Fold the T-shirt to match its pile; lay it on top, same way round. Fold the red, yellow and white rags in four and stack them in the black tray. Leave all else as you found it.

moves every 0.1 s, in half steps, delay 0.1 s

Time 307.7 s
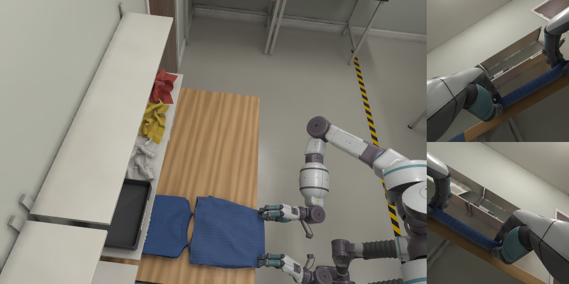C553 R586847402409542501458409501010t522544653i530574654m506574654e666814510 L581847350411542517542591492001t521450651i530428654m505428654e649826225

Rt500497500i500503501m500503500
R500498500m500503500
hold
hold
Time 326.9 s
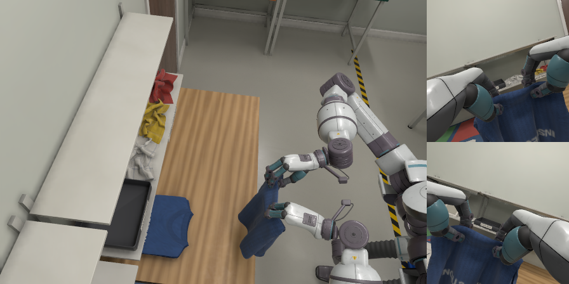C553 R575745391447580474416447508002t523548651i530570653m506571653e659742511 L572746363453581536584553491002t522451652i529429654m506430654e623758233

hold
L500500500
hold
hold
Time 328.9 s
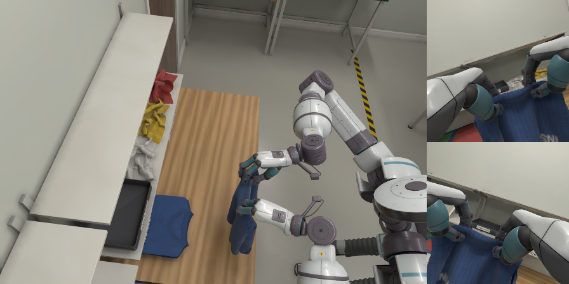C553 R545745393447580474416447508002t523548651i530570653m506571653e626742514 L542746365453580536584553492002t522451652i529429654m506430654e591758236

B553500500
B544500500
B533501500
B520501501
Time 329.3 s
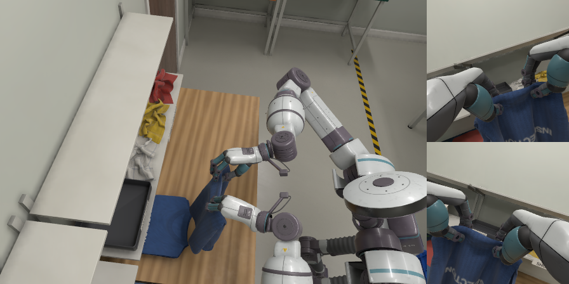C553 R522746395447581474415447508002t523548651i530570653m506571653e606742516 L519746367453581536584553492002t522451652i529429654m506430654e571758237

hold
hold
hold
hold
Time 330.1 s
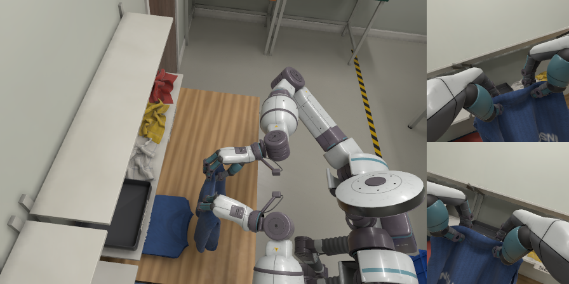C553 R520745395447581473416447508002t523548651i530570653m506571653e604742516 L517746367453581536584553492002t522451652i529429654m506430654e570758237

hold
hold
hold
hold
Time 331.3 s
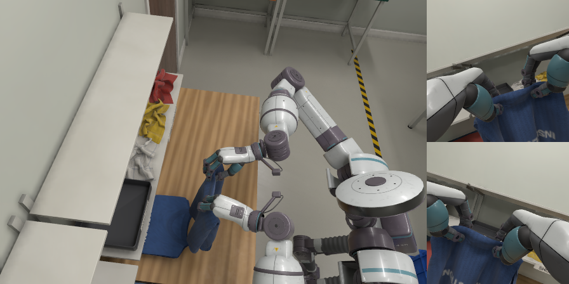C553 R520745395447580473416447508002t523548651i530570653m506571653e604742516 L518746367453580536584553492002t522451652i529429654m506430654e570758237

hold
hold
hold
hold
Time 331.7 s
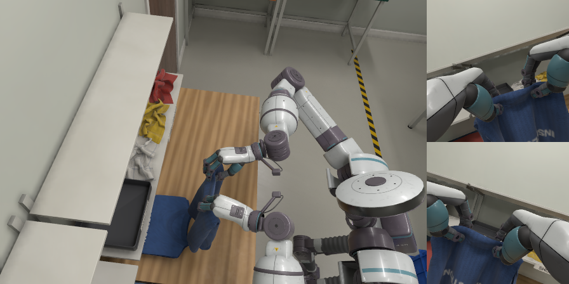C553 R520745395447580473416447508002t523548651i530570653m506571653e604742516 L518746367453580536584553492002t522451652i529429654m506430654e570758237

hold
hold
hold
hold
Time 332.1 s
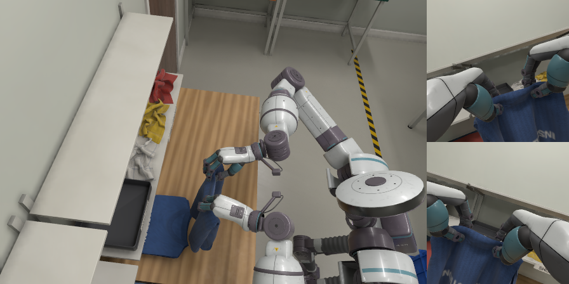C553 R520745395447580473416447508002t523548651i530570653m506571653e604742516 L518746367453580536584553492002t522451652i529429654m506430654e570758237

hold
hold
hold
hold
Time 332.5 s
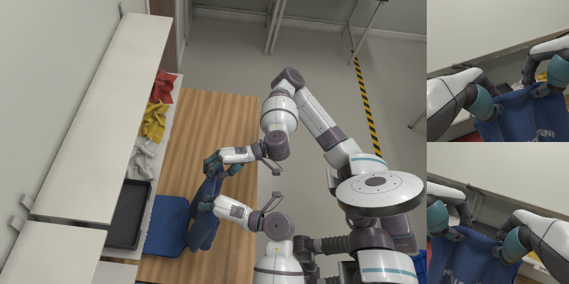C553 R520745395447580473416447508002t523548651i530570653m506571653e604742516 L518746367453580536584553492002t522451652i529429654m506430654e570758237

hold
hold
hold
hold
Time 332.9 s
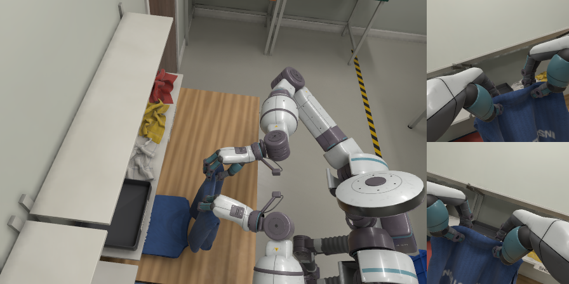C553 R520745395447580473416447508002t523548651i530570653m506571653e604742516 L518746367453580536584553492002t522451652i529429654m506430654e570758237

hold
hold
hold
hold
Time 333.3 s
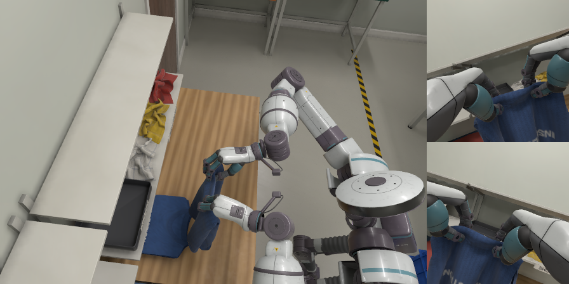C553 R520745395447580473416447508002t523548651i530570653m506571653e604742516 L518746367453580536584553492002t522451652i529429654m506430654e570758237

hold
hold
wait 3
R500502500 L500500500
R500508502 L500506502
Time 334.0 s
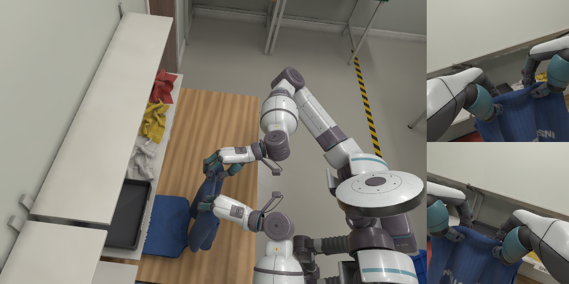C553 R520745395447580473416447508002t523548651i530570653m506571653e604742516 L518746367452580536584553492002t522451652i529429654m506430654e570758237

R501514504500500502500 L500516502500500502500
R501524506501500504500 L499526504501500504500
R499534506501502504500 L497532505501500504500
R496542507501502506500 L494538507501500506500
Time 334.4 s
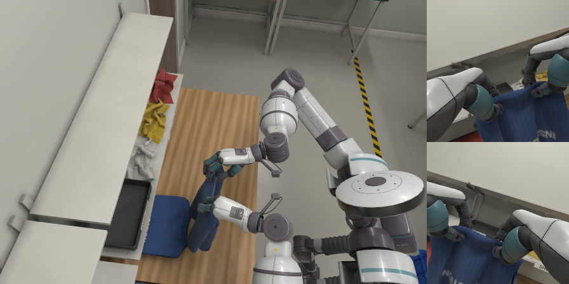C553 R520750396445579474417445508002t523548651i530570653m506571653e604746517 L517751368451579536583555492002t522451652i529429654m506430654e569761237

R494546507502500509500e506526510 L492544506500500508500
R488546506502500511500e503528507 L489546504502500511500
R485544501501500513500e497532505 L485544503501500513500e507532487
R479544501501500513500 L479544501501500513500
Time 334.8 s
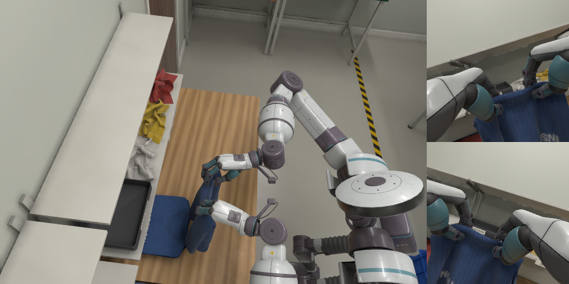C553 R517760397439575475421439508002t523548651i530570653m506571653e605752519 L515760369445575536579561492002t522451652i529429654m506430654e570768236

R475542503501500515500 L475542503503500515500
R470540504501500515500 L470542504503500515500
R469534503501500515500 L469536503501502515500
R466530505501500515500e494530499 L465530502501500513500
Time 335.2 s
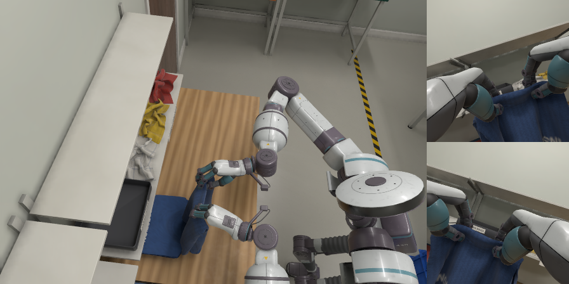C553 R511768397431568476428431507002t523548651i530570653m506571653e603761519 L508768370437569537572569492001t522451652i529429654m506429654e571777235

R462528504501500513500e492528498 L462526504503500513500
R460524505501500513500e489528495 L460524505503500515500e502526502
R458526505501500513500e491530496 L456526504501500513500
R458524505501500513500e491530496 L458524505501500513500
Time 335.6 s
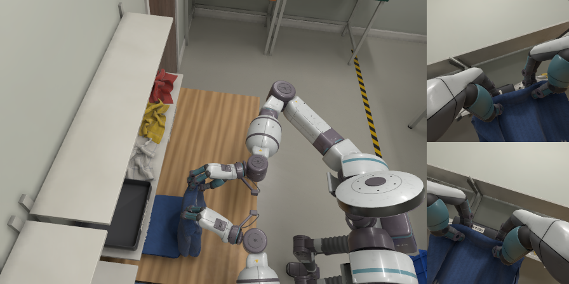C553 R503773398426563476434425507002t523548651i530570653m506571653e602765518 L500773370432563538565575493001t522451652i529429654m506429654e571782235

R458526505501500513500e489532493 L458526505501500513500
R460526505501500513500e491532494 L460526503501500513500
R462528506501500515500e493532496 L462530504503500513500
R464532504501500515500t501519493 L464532504503500513500
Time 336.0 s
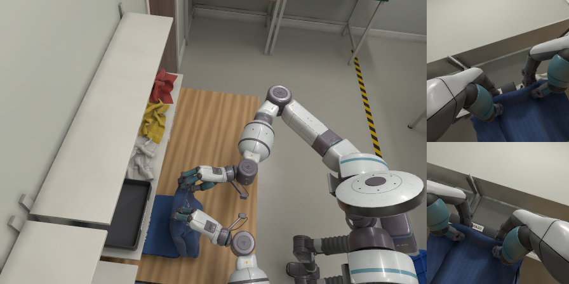C553 R493779399420555477442418506002t523548651i530570653m506571653e599773517 L490779371426555538558582494001t523451652i529429654m506429654e571789237

R464534504501500513500 L464532504503500513500i500516494
R464530504501500513500 L462530504501500515500
R464532504501500513500 L464534504501500513500
R464534504500500510500e490530488 L466534505502500511500e500528510
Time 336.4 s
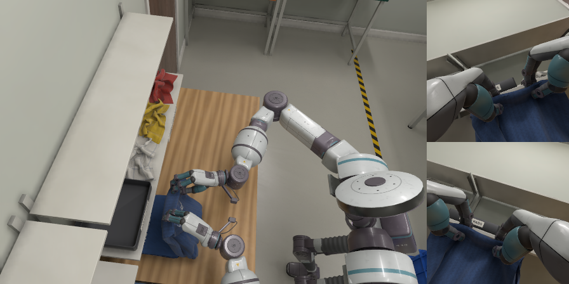C553 R486785400416549478449414505002t523548651i530570653m506572654e597779515 L483785372422549538551586495001t523451652i529429654m506429654e570796239

R464534504500500508500e489524487 L466534505503500507500
R467532503m500493497e489520487 L465532502501500504500
R467536503i499487495e490520490 L465534502
R466534505e489518487 L467532503
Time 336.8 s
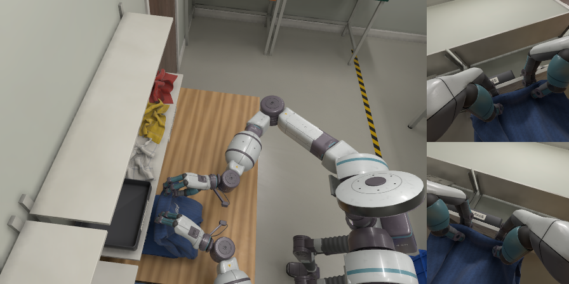C553 R477793401414545478453412504002t523548651i530570653m506572654e594786512 L474793373420545539547588495001t523451652i529429654m506429654e570802242

R468536505e489518487 L469536503
R469536503 L469536503
R467534503 L469536503
R466532505 L466532505
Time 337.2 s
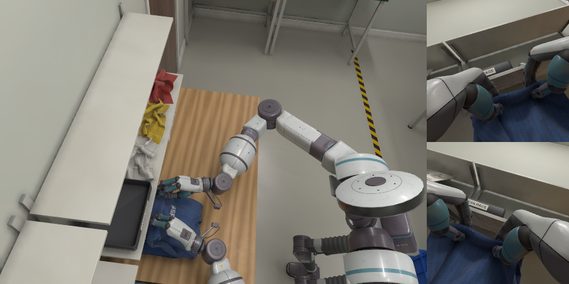C553 R470801401414545478453412505002t523549651i530570654m506572654e592790509 L467801373420545539547588495001t523451652i529429654m506429654e569807245

R466532505 L464532504
R464530504498500498500e487510485 L464530504500500498500e492510517
R462530504e485504484 L462528504e490504516
R462528504499500496500 L462526504499500494500
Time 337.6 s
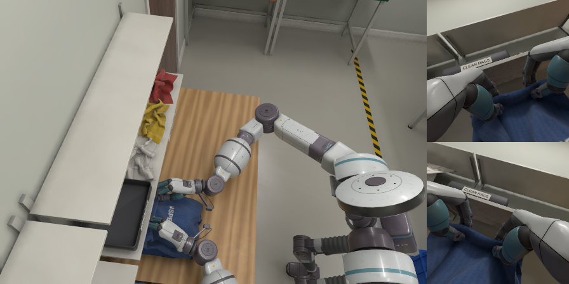C553 R462808402414546477452412505002t523549651i530570654m506572654e589793506 L459808374420546539548588495001t523451652i529429654m506429654e567809249

R462530506500500492500 L462528504498500491500
R460526505500500490500 L460526503498500491500
R462526504498500489500 L460526503500500490500
R462524504498500489500e481492483 L460524503500500490500e483490519
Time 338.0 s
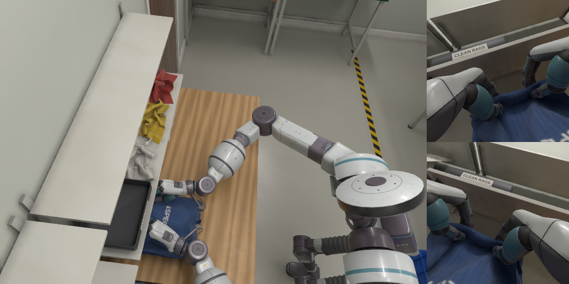C553 R455813403417551477447415505002t522548651i530570653m506571654e587793503 L452813375423551539553585494001t523451652i529429654m506429654e565810252

R462526506499500487500e479488483 L462524504498500489500
R460524505499502485500e480486481 L462524506497500485500
R460524505500502484500e480484481 L462524506498500483500
R460522505498500483500e478480481 L460524503498500483500
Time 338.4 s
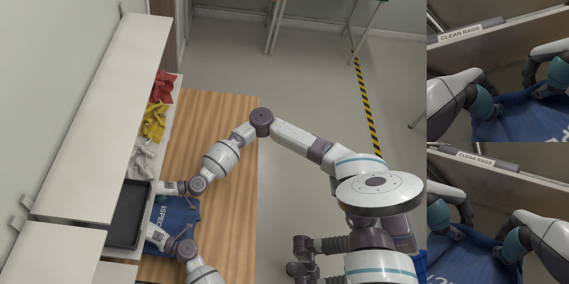C553 R445820404423560477438422506002t522548652i530570653m506571654e581791498 L442820376429559538562578494001t523451652i529429654m506429654e561805257

R462526504498500481500e478478481 L460526503498500481500
R464518504498500481500e480476481 L463520502498500481500
R470516504498500483500e480472481 L469514501498500483500
R477512503499500487500 L479512501497498487500
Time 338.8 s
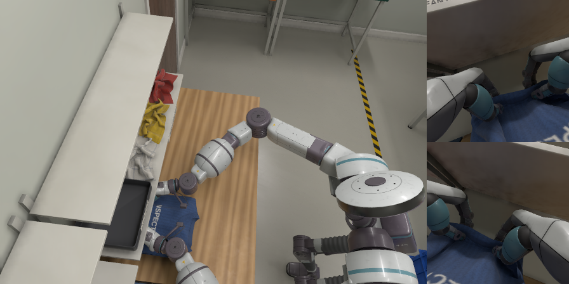C553 R439825405431568475429430507002t522548652i530570653m506571654e578788495 L435825377437568538571570493001t523451652i529429654m506429654e557801261

R485508503500500492500 L485508503498498491500
R491504502 L492504500499500496500
R498500500500500498500
hold
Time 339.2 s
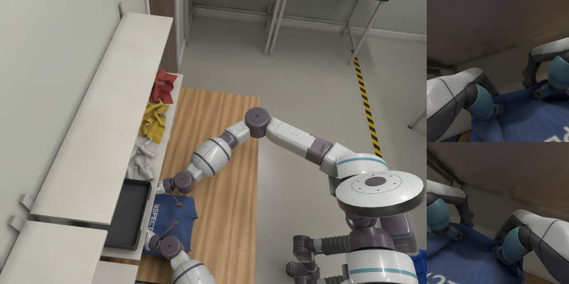C553 R436827405435571475425434508002t522548652i530570653m506571654e575784493 L433827377441572537575566492001t523451652i529429654m506429654e555797264

R500498500
hold
hold
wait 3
R508496500501500504500 L508496500501500504500
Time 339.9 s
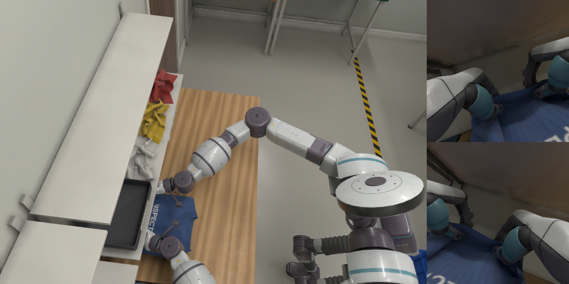C553 R436826405435572475425434507002t522548652i530570653m506571654e575784492 L433827377441572537575566492001t523451652i529429654m506429654e555797263

R517492498502500511500 L518490500500500508500
R530484496503500515500 L529486498501500515500
R538476496502500519500e522524521 L538476496503500521500
R548470494501500523500e529528527 L548472494503500523500
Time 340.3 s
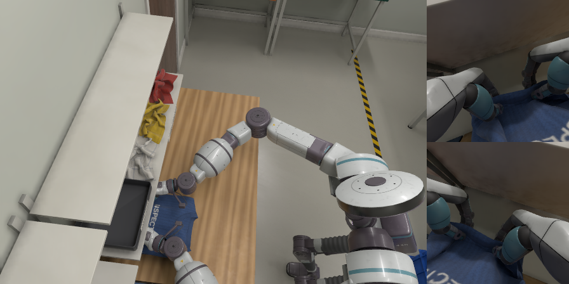C553 R440824405429566476431428506002t522548652i530570653m506571654e579788496 L437824376435566537569572493001t523451652i529429654m506429654e558803260

R553468493503500525500e527526525 L553466493503500523500
R555466494501500523500 L555466494503500521500
R555464494502500519500 L556466496504500519500e525520473
R557464494502500517500 L557464494502500517500e521510472
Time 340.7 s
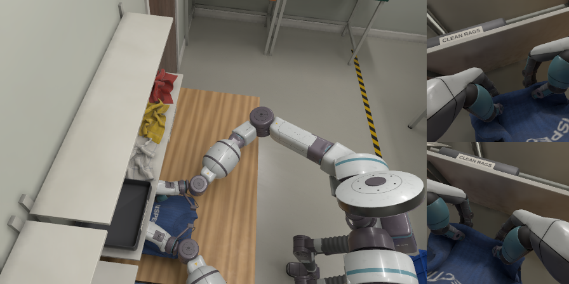C553 R451816403419554477443418506002t522548652i530570653m506571654e585793502 L448816375425554538557582494001t523451652i529429654m506429654e564809254

R557460492500500516500i499487495 L557462494501500515500e520506474
R557460494501500513500 L557462494501500513500e518502473
R557458494502500509500t502519493 L556458496502502511500e516496475
R555458494501500504500 L555456494e514488474
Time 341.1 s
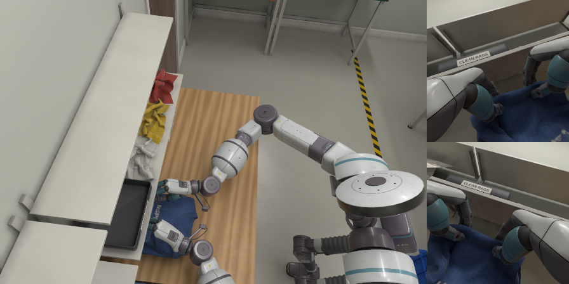C553 R462808402414546478451413505002t522548652i530570654m506571654e589793506 L459808374420547538549587495001t523451652i529429654m506429654e567809249

R551452493 L551452493e510478476
R548448494 L548450494e507474477
R548448494t502519493i500486495 L548450496e504474480
R548448494 L548448496e504472480
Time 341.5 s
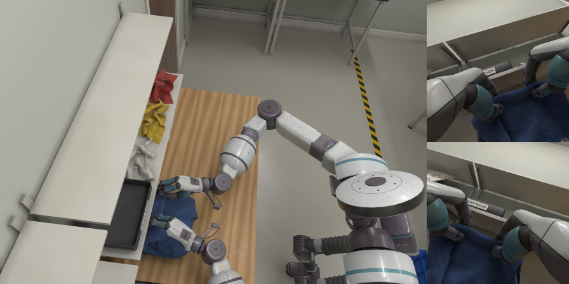C553 R474796401413545478453412505002t522549652i529570654m506571654e594787511 L472797373420545539547588495001t523451652i529429654m506429654e570804243

R546448494 L546446494500500498500e504468482
R544446494499500494500t502520492m500492497 L546446494499500494500e501460486
R544444496498500489500 L546446496498500489500e499454485
R544444496498500483500 L544444496498500483500e497448487
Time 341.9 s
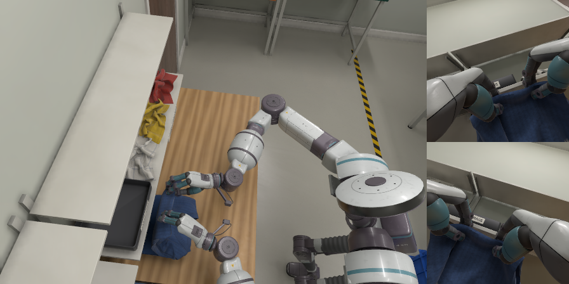C553 R484785400415547478451413505002t522548652i530570654m505571654e597780515 L482785372421547539549587495001t523451652i529429654m506429654e570796239

R544444496499500479500 L542442495497500479500e497444487
R544442496499500477500 L544442496497500479500e494434490
R544442496497500477500 L544442494497500479500
R542442495499500479500i499486495e511442507 L543442493497500479500
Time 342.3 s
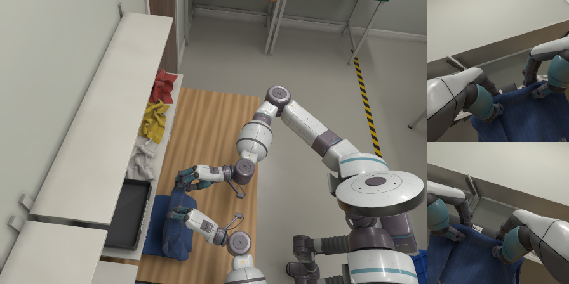C553 R493775399421557477440420506002t522548652i530570654m505571654e599770516 L490775371427557539560580494001t523451652i529429654m506429654e570786237

R542442495498500481500e510438500 L542442495496500481500
R543442493498500481500t502521492e512440503 L542442495498500481500
R542440495498500481500 L542440495498500481500t501480492
R542444497498500481500i500486494 L542442495496500481500
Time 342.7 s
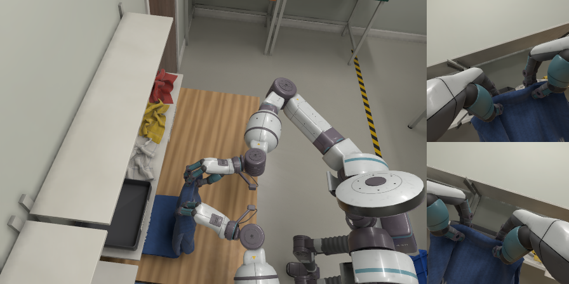C553 R504761398431569476428431508002t522548652i529569654m505570654e602755517 L501761370438568538572569493001t523451652i529429654m506430654e569771236

R540444497500500484500e513448499 L540444497496500483500
R536448496500500484500e511448496 L535446498497500485500
R531454497499500485500e511456496 L531454497499500485500
R523464497500500490500e507470497 L523462497498500489500
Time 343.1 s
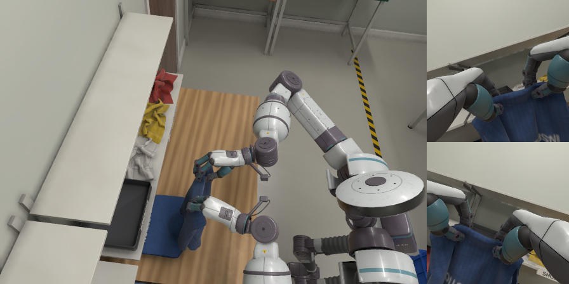C553 R512750397440576475420440508002t522547652i530569654m505570654e604745517 L509750369446576537580560492001t523451652i529429654m506430654e568762238

R515474497500500492500 L515476497497500493500
R506488499 L506488499499500496500
hold
hold
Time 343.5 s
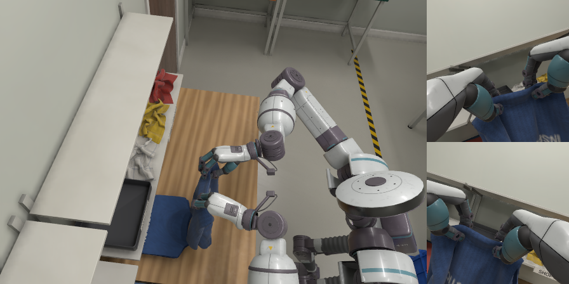C553 R516746397444579475417444508002t522547652i530569654m505570654e604743517 L513746369450579536582556491001t523451652i529429654m506430654e568759239

hold
hold
hold
hold
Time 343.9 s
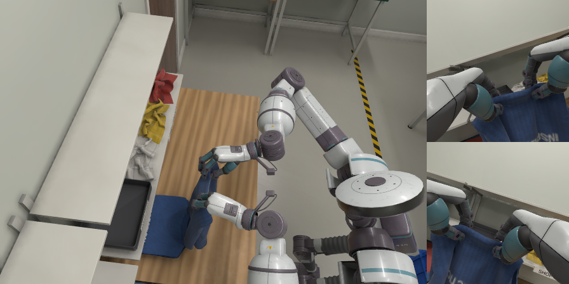C553 R515746397444579475417444508002t522547652i530569654m505570654e604743516 L512746369450579536583556491001t523451652i529429654m506430654e568759239

B499498500
B498495500
B496492500
L503498503 B495489500
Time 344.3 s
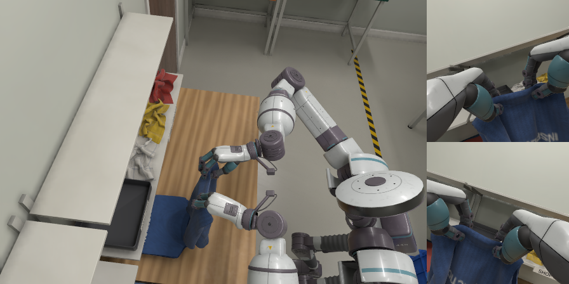C553 R516746397444579475417444508002t522547652i530568654m505570654e605743517 L513746370450579536583556491001t523451652i529429654m506430654e569759239

B494487500
B493484500
B492482499
B491479499
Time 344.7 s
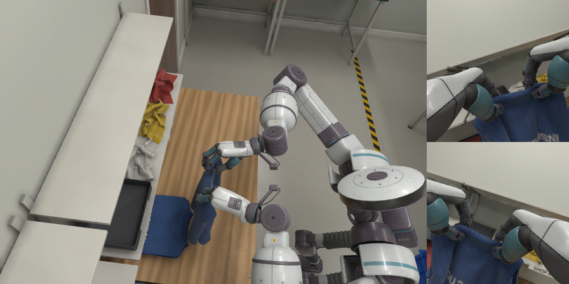C553 R519746404444579475417444508002t522547652i530568654m505570654e609743525 L517746376450579536583556491001t523451652i529429654m506430654e573759247

B490477500
B489475500
B488473500
B487470500
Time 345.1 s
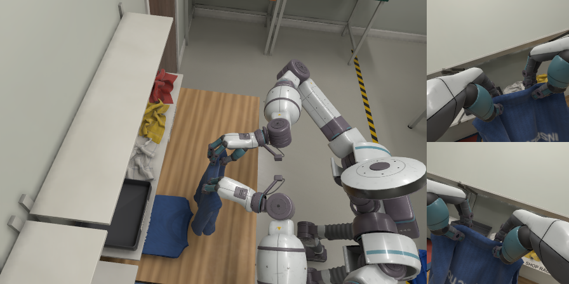C553 R525746414444579475418444509002t522547652i530568654m505570654e615743535 L522746386450579536582556491001t523451652i529429654m506430654e578759257

B486468500
B485467499
B485466499
B484465499
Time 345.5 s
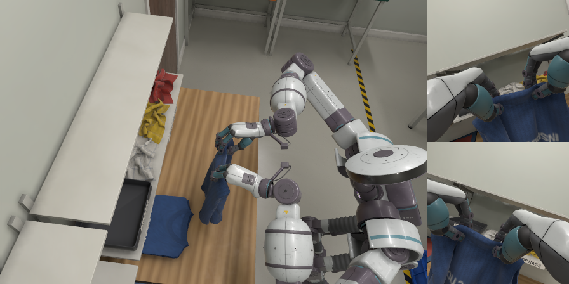C553 R533746428444579475418444509002t522547652i530568654m505570654e623743549 L530746400450579536582556491001t523451652i529429654m506430654e586759271

B484463500
B483462500
B483461500
B483461499
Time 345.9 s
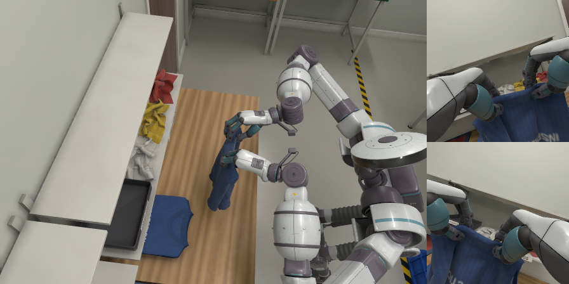C553 R541746443444579475418444509002t522547652i530568654m505570654e632743564 L538746415451579536582556491001t523451652i529429654m506430654e595759286

B482460499
B482460499
B482460500
B483460500
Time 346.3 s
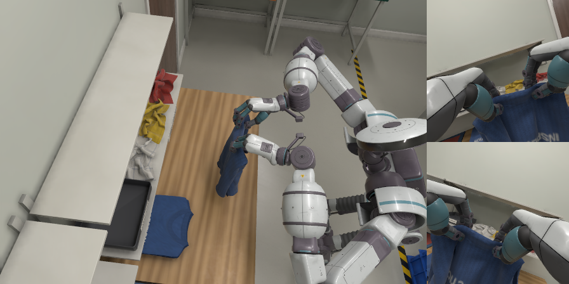C553 R551746460444579475418444509002t522547652i530568654m505570654e642743581 L548746432451579536582556491001t523451652i529429654m506430654e604759303

B483460499
B483461499
B483462499
B483463500
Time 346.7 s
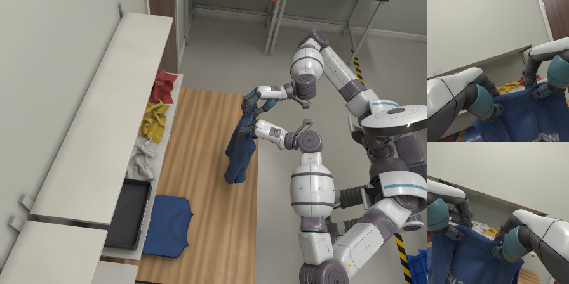C553 R560746477444579475418444509002t522547652i530568654m505570654e651743597 L557746449451579536582556491001t523451652i529429654m506430654e613759320

R500498498 B483463500
B484465500
B485466499
B486468499
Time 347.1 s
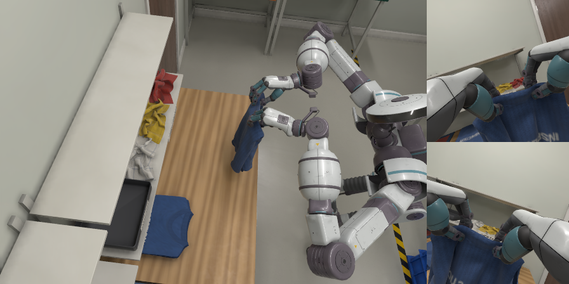C553 R568746490444579475418444509002t522547652i530568654m505570654e658743608 L565746462451579536582556491001t523451652i529429654m506430654e619759331

B487469500
B488471500
B488474499
B489476499
